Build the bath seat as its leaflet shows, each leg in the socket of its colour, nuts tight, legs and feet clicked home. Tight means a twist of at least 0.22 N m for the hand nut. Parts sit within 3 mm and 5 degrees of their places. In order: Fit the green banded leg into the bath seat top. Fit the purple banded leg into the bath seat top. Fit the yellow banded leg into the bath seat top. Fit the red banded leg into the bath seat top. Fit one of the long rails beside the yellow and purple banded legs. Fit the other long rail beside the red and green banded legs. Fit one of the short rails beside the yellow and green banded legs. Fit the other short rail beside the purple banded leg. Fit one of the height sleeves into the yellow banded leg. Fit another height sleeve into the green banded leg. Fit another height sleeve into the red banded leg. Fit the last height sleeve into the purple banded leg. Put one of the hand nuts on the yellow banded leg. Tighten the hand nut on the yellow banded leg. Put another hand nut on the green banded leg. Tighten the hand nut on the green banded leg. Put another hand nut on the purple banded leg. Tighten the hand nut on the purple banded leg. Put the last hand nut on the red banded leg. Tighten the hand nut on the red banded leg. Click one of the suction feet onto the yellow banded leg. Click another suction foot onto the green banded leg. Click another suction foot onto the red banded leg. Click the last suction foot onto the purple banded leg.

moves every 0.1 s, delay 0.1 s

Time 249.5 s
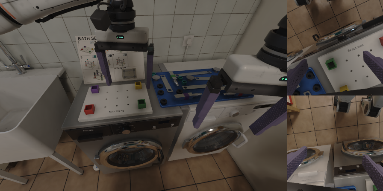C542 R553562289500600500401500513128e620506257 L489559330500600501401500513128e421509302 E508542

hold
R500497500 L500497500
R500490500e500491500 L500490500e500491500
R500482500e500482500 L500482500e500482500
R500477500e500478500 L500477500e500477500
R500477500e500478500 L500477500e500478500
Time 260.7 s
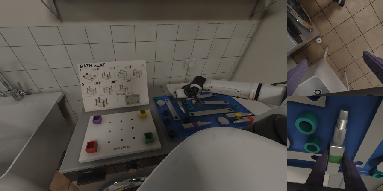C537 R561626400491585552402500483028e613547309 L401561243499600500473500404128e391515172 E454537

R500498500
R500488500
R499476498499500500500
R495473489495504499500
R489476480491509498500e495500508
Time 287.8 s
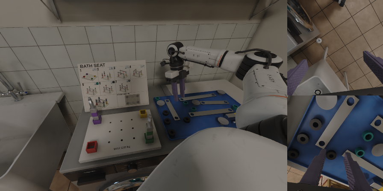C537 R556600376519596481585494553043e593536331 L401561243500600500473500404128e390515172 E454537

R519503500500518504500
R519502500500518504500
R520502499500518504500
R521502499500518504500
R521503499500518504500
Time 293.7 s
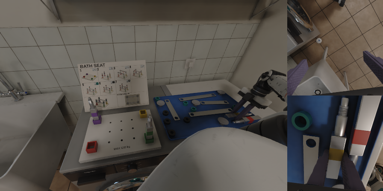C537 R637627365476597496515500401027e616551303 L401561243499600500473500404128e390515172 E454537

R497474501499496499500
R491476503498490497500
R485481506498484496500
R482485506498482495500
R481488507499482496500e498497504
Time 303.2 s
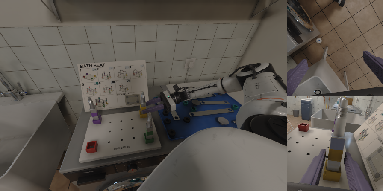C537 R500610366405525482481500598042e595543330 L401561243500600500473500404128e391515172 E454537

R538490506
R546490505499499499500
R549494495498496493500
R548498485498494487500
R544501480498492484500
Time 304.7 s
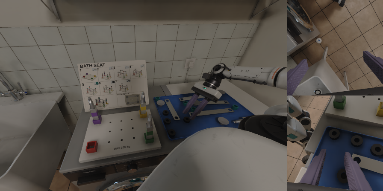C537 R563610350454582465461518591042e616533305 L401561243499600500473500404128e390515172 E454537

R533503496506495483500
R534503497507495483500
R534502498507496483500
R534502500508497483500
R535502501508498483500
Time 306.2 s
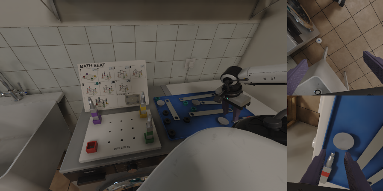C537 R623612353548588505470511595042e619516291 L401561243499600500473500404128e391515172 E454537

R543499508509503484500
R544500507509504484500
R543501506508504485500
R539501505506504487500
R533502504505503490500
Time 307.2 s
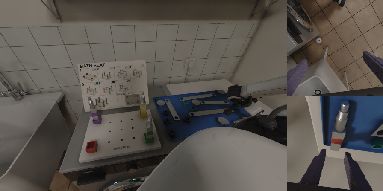C537 R655612358577562514482500598042e617518297 L401561243500600500473500404128e391515172 E454537

R500511500500501500494
R499521500
R499524501
R500520500
R500515500
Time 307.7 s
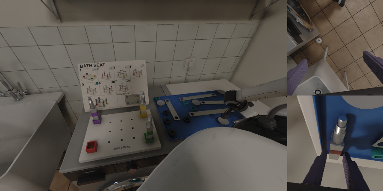C537 R655622358578562513483500599036e616523303 L401561243499600500473500404128e391515172 E454537

R500510500
R499507500
R499505500
R500502500
hold
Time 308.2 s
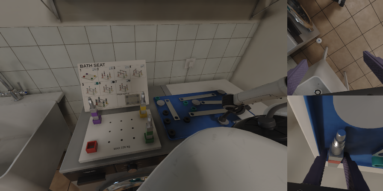C537 R655625358577562513483500598036e615524305 L401561243500600500473500404128e391515172 E454537

hold
hold
R500500500500500500464
hold
hold
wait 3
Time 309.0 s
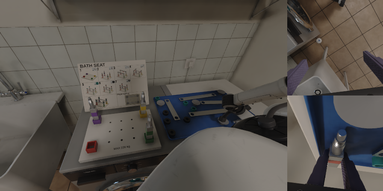C537 R655625358577562513483500599028e615524305 L401561243499600500473500404128e390515172 E454537

R500493500
R500481500e505493487
R490475500501500501500
R471477500501500504500
R457481501501500507500
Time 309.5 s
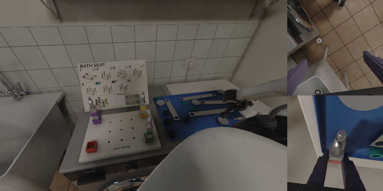C537 R649616358575564514483499598028e617520299 L401561243499600500473500404128e390515172 E454537

R450486502501501509500
R447489502501501510500e502503497
R446491502501501510500e502507500
R446492503501500511500e501507502
R445493503501500512500e500508504
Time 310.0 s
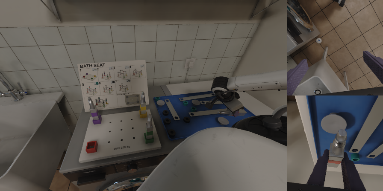C537 R620610359562577515484493599028e618521297 L401561243499600500473500404128e390515172 E454537

R444494503501500513500e499509507
R444494503501500513500e499509508
R444494502501500513500e498510510
R443494502501499514500e497511511
R443494502501499514500e496512513
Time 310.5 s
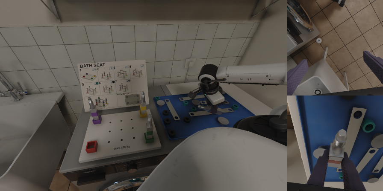C537 R590606361541589517486488598028e617526302 L401561243499600500473500404128e391515172 E454537

R444495501501499514500
R444495499501499514500
R443494498500498515500
R443494497500498515500
R443495496500498515500
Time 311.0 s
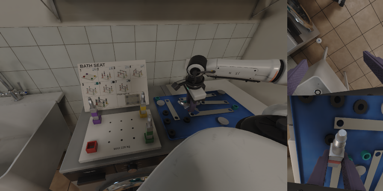C537 R559604360516597519487483598028e613531310 L401561243499600500473500404128e390515172 E454537

R443494495499498515500
R443494493499498515500
R444494491499497515500
R445494488498497515500
R445493486498497515500
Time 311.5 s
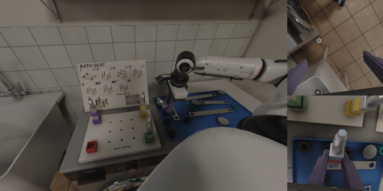C537 R528601355488598516488482598028e607535319 L401561243499600500473500404128e390515172 E454537

R445493485498497514500
R446494482497497513500
R447494480496497513500
R449494478496497512500
R450494476495497512500
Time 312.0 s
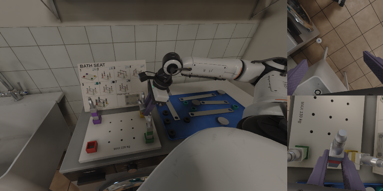C537 R498597345464593509487485598028e597539329 L401561243499600500473500404128e390515172 E454537

R450494474495497511500
R451495473495497510500e475507518
R452495473495497509500e471504518
R452495473495498509500e468508516
R453496472494499508500e465511515
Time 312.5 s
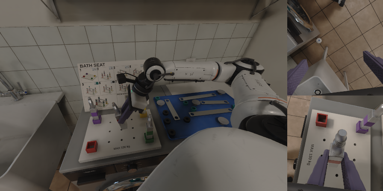C537 R468595329446584497484493598028e581544338 L401561243499600500473500404128e391516172 E454537

R454497471494499507500e462510514
R456498474496498505500e462509513
R460498478496499504500
R467499482497499504500
R475501487498500503500
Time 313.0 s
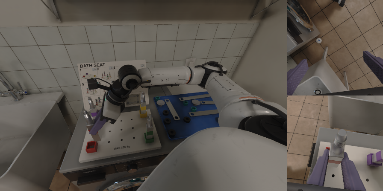C537 R449593317440580490482499598028e561548344 L401561243499600500473500404128e391515172 E454537

R484501492
R493500496499500501500
hold
hold
hold
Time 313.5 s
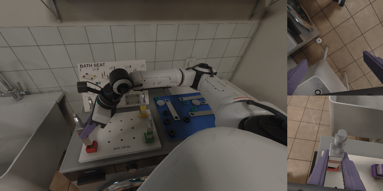C537 R444594315439578489482500598028e556550345 L401561243499600500473500404128e390515172 E454537

hold
R500505501
R500511502
R500513501
R500510501
R500509500
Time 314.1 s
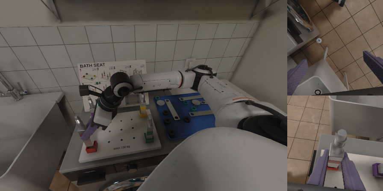C537 R444598315439578489482500598028e557552344 L401561243500600500473500404128e391515172 E454537

R500509500
R500510500
R500512500
R500512500
R500511500
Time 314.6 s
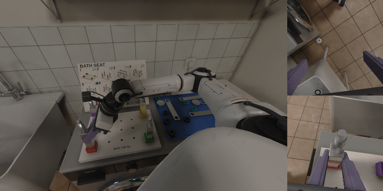C537 R444604315439578489482500598028e557554344 L401561243500600500473500404128e391515172 E454537

R500512500501500499500
R500512500501500498500
R501513501
R502517501500500497500
R502517501
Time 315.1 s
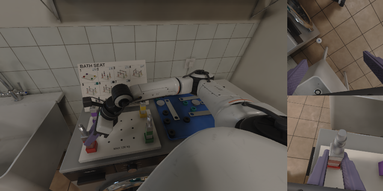C537 R443608316439579489482500598028e556556344 L401561243499600500473500404128e390515172 E454537

hold
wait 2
R501509501500500498500
R500502501500500499500
R500499501500500500500
R500497501
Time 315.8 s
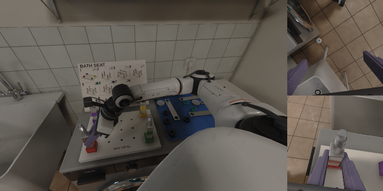C537 R444607315439579489482500598028e557555344 L401561243500600500473500404128e391515172 E454537

hold
hold
R500497501500500500514
hold
hold
hold
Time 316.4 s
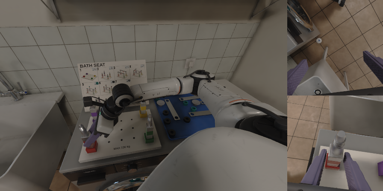C537 R444607316439578489482499598042e557555344 L401561243499600500473500404128e391515172 E454537

R505495501e505492501
R512485502
R521474503
R528466506
R536471512500500498500
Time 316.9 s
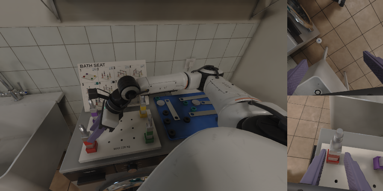C537 R452596317439578489482499598042e566549343 L401561243500600500473500404128e391515172 E454537

R543484521501500495500
R547495528501499493500
R548499530501499493500
R548501531501499492500
R548502531501500491500
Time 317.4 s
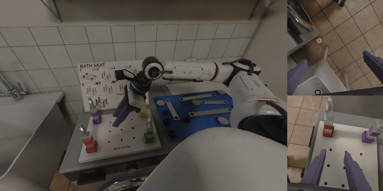C537 R480592333449586491481499598042e587542335 L401561243500600500473500404128e390515172 E454537

R549504531501500490500
R549504532502500489500
R549504532502499488500
R549505532502499488500
R549506532503500488500
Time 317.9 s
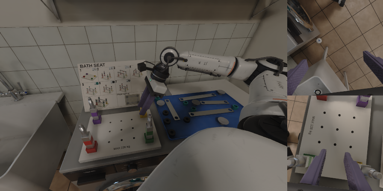C537 R504594349465594493480500598042e598538328 L401561243500600500473500404128e391515172 E454537

R549506532503500487500
R549506532502500487500
R549507532502500487500
R548507532503500487500
R549507532503500487500
